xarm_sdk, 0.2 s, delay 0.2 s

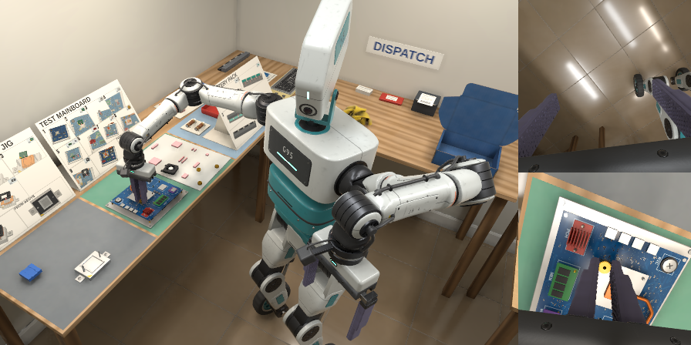R 483 -409 54, 0 0 -100, 65 -76 0, 16. L 362 447 415, 0 0 -100, 0 -100 0, 128. Base. Camera 767 748 1146, -44 -63 -64, -84 54 5
right.set_servo_cartesian([483.2, -408.7, 54.2, 179.9, 0.0, 40.8])
right.set_gripper_position(105)
left.set_servo_cartesian([361.8, 446.9, 415.3, 180.0, -0.1, 0.1])
left.set_gripper_position(850)
base.move(0.0, 0.0, 0.0)

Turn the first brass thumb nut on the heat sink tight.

right.set_servo_cartesian([483.1, -408.7, 54.5, 179.9, 0.0, 38.3])
right.set_gripper_position(205)
left.set_servo_cartesian([361.8, 446.9, 415.2, 180.0, -0.1, 0.1])
base.move(0.2, 0.0, 0.0)
